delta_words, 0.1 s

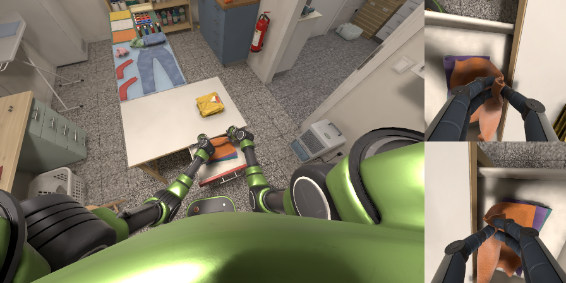R 127 904 491, -10 97 22, 51 24 -82, 0, tips 0 -9 144, 12 4 146, -12 5 145. L -61 904 433, -3 97 24, -34 -23 91, 0, tips 0 10 146, 12 -7 147, -12 -6 147. Base. Head -9 63. Camera 1743, 0 89 45, 100 0 0

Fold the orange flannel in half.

R right 2 down 10 near 2t500525485i500480489m500483491 L right 1 down 10 near 2t500470482i500523487m500523487 B500500500
